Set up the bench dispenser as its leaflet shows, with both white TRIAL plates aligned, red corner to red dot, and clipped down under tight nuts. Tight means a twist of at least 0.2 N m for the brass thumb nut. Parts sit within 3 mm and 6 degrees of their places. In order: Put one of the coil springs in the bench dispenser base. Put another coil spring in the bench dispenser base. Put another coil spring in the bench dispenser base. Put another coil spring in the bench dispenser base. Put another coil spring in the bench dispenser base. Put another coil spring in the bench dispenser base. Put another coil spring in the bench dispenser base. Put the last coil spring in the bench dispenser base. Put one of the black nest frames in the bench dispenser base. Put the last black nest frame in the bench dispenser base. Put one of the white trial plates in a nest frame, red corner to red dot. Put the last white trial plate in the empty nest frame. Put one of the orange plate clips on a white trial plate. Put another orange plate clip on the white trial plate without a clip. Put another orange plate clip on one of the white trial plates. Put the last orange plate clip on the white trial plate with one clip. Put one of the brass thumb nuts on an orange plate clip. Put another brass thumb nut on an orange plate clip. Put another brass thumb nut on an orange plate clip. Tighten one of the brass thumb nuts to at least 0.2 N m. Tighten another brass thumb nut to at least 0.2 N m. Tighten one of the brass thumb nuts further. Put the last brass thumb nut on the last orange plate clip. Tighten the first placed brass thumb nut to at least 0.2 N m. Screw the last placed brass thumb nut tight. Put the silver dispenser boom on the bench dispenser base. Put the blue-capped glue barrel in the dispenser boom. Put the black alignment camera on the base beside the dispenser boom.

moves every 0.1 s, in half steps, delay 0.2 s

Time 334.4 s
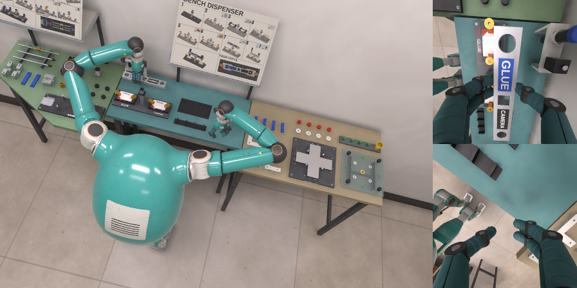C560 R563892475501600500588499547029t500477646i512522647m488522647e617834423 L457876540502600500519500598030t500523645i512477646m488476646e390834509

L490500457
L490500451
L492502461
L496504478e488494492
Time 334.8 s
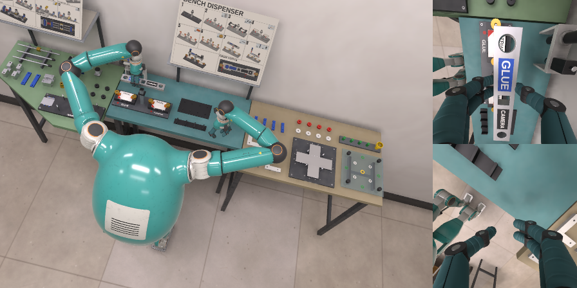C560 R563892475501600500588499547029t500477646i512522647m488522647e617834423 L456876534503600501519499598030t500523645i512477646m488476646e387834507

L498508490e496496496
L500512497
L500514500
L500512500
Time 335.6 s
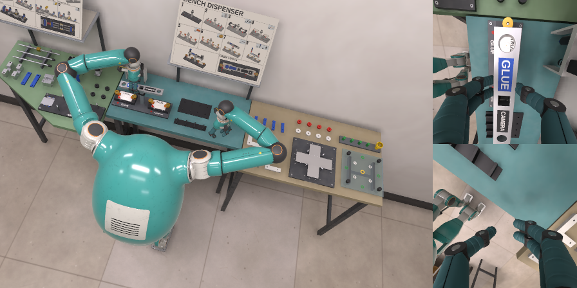C560 R563892475501600500588499547029t500477646i512522647m488522647e617834423 L455880528503600501518499598030t500523645i512477646m488477646e383835505

L499496499
L501498499
L501500496
L501500499
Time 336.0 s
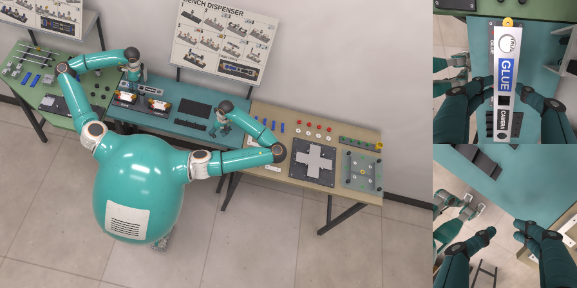C560 R563892475501600500588499547029t500477646i512522647m488522647e617834423 L455880528503600501518499598030t500524645i512477646m488477646e383834505

hold
hold
L501500501
L499500501
L499500501
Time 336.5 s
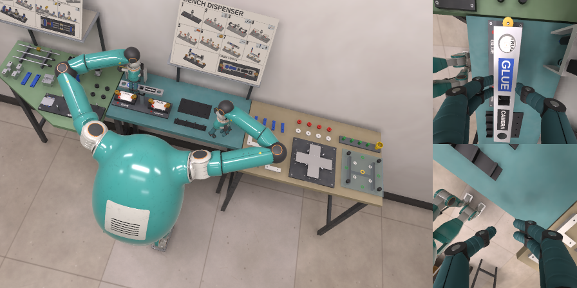C560 R563892475501600500588499547029t500477646i512522647m488522647e617834423 L455880528503600501518499598030t500524645i512477646m488477646e384835505

L497498500
hold
hold
L497498497
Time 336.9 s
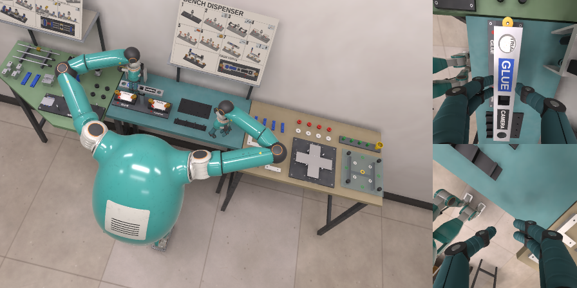C560 R563892475501600500588499547029t500477646i512522647m488522647e617834423 L455880529503600500519499598030t500524645i512477646m488477646e383835505

hold
L498498496
L500498497
L500498497
L500500497
L499502499
hold
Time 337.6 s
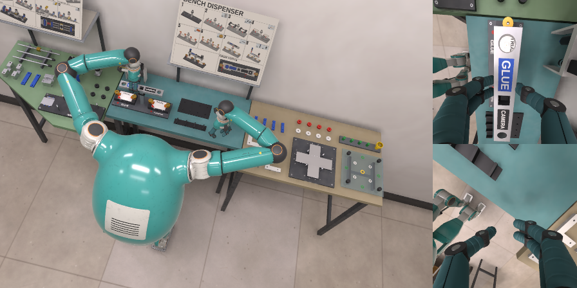C560 R563892475501600500588499547029t500477646i512522647m488522647e617834423 L455880528503600501518499598030t500524645i512477646m488477646e383835505

hold
hold
L500496500
L501496501m500521492
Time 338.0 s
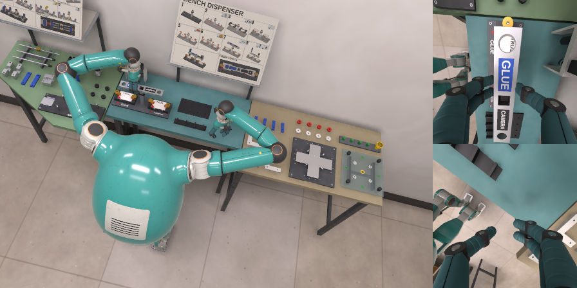C560 R563892475501600500588499547029t500477646i512522647m488522647e617834423 L455881528503600501518499598030t500524645i512477646m488477646e383835505

L501510501
L501524501
L500526500
L500518500
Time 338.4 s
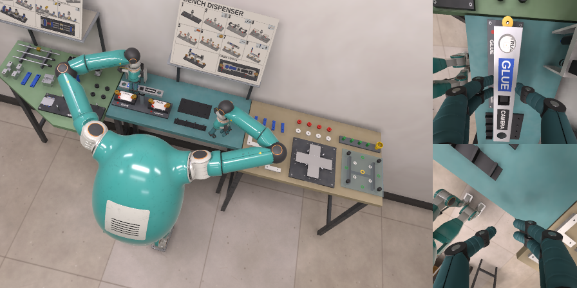C560 R563892475501600500588499547029t500477646i512522647m488522647e617834423 L455882529503600501519499598030t500524645i512477646m488477646e384835505

L500508500
hold
hold
L500500500t500481493i500516495m500516494
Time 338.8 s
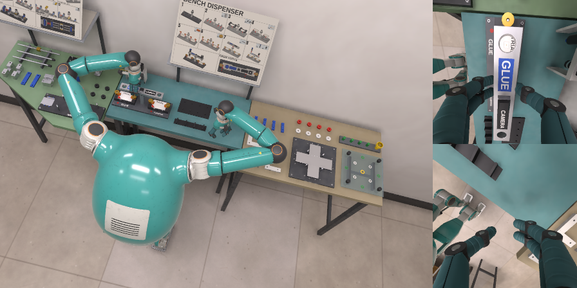C560 R563892475501600500588499547029t500477646i512522647m488522647e617834423 L455886529503600501519499598030t500524645i512477646m488477646e383837505

Lt500493499i500506499m500506499
Lt500501500i500499500m500499500
Lt500502500i500498500m500498500
Lt500502499i500497500m500497500
Lt500503500i500496500m500496500
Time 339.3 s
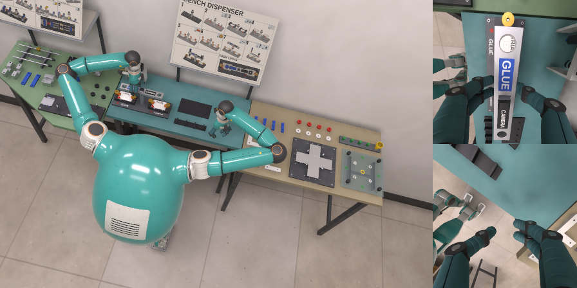C560 R563892475501600500588499547029t500477646i512522647m488522647e617834423 L455886529503600501519499598033t500526646i512475647m488475647e383837505

Lt500504500i500496500m500496500
hold
hold
hold
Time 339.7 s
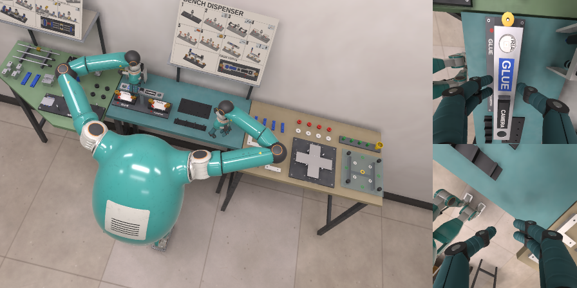C560 R563892475501600500588499547029t500477646i512522647m488522647e617834423 L455886529503600501519499598042t500530645i512471647m488471647e383837505

L500498500t500501500
L500486500
L499472501501502501500
L491464513501506501500
L481462534500512500500i500501500m500501500
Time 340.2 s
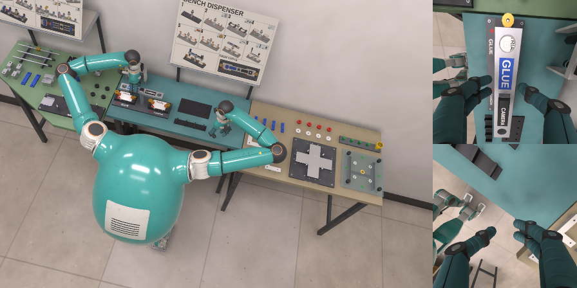C560 R563892475501600500588499547029t500477646i512522647m488522647e617834423 L455884529503600501519499598043t500531645i512470647m488470647e383837505

L472470568500520503500t500496499i500503499m500503499
L466478601502526504500t500497500i500503500m500503500
L466484617502530504500t500495499i500504499m500504499e534496516
L465488618502530504500t500498500i500502500m500502500e544494520
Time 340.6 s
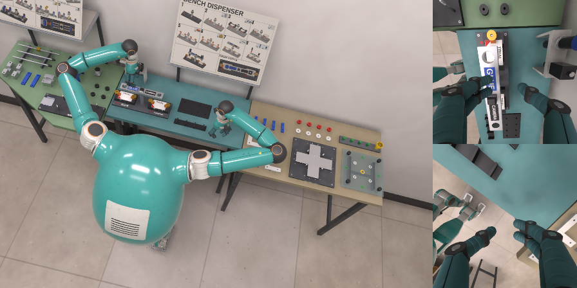C560 R563892475501600500588499547029t500477646i512522647m488522647e617834423 L450876540502600501530499595040t500529645i512472646m488472646e384835506

L471492602503524503500t500496500i500503500m500503500
L477496581503518503500t500501501i500499501m500499501
L484496558503514503500t500501501i500499501m500500501
L490498539503510503500i500499500
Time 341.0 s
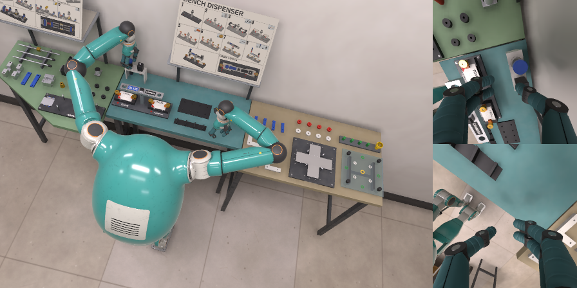C560 R563892475501600500588499547029t500477646i512522647m488522647e617834423 L443874563500600500548500588033t500525645i512475646m488475646e393834510

L493500523
L495500512
L499500504501502499500
L500500503
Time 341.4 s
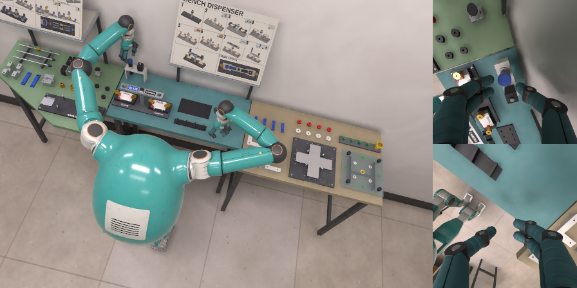C560 R563892475501600500588499547029t500477646i512522647m488522647e617834423 L441873571499600501554499584036t500527646i512474646m488474647e399834512

L501500501500500500500
hold
L500500500
hold
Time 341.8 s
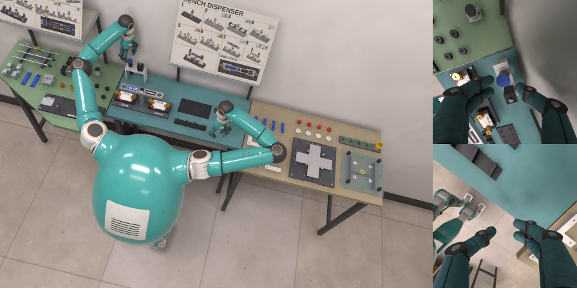C560 R563892475501600500588499547029t500477646i512522647m488522647e617834423 L441873571500600501554499584036t500527646i512474646m488474647e399834512

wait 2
L499508499
L499518499
L497526500499502501500
L497528500
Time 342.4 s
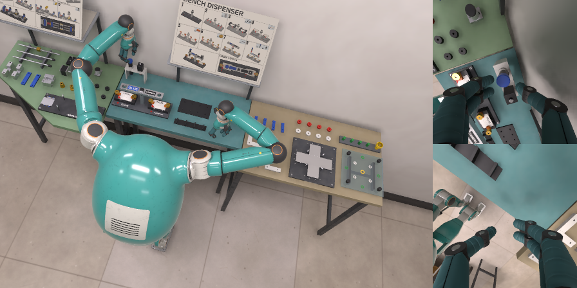C560 R563892475501600500588499547029t500477646i512522647m488522647e617834423 L441874571500600501554499584036t500527646i512474646m488474647e399834512

L500522500
L500514500t500495500i500504501m500505500
L500508500t500494500i500504501m500506500
Li500505500m500506500
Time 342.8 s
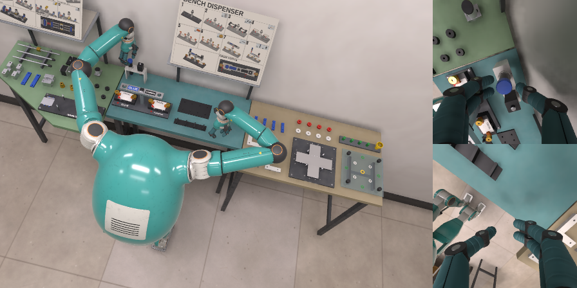C560 R563892475501600500588499547029t500477646i512522647m488522647e617834423 L441880571499600501555500584036t500527646i512474646m488474647e398837512

Lt500494500i500506500m500506500
Lt500494500i500506500m500506500
Lt500499500i500506500m500501500
Li500506499m500501499
